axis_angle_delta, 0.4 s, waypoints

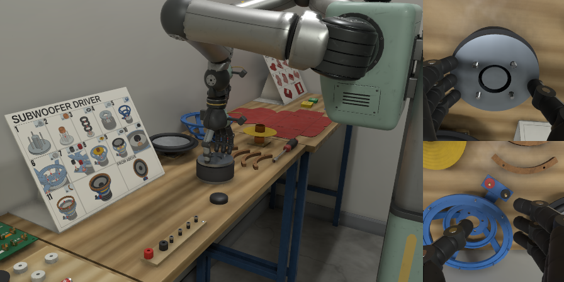R 588 -273 1023, -1 0 -100, -6 100 0, 48, tips 0 -34 145, 23 32 147, 0 32 147, -23 32 147. L 461 3 932, -2 -1 -100, 1 100 -1, 85, tips 0 51 146, 23 -49 147, 0 -52 147, -23 -49 147. Base. Camera -92 1073 1380, 44 -84 -32, -88 -48 3

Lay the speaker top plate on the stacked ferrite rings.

right position: 0.1 0.0 0.0; rotation: -0.58 0.81 0.04 0.1; gripper: 4.8; thumb: 0.0 0.0 0.0; index: 0.0 0.0 -0.1; middle: 0.0 0.0 -0.1; ring: 0.0 0.0 -0.1
left position: 0.0 0.0 -0.4; rotation: 0.40 -0.50 -0.77 0.7; gripper: 7.0; thumb: 0.0 -2.3 -0.2; index: 0.0 1.2 0.0; middle: 0.0 1.1 0.0; ring: 0.0 1.3 0.0
base: 0.0 -0.1 0.0
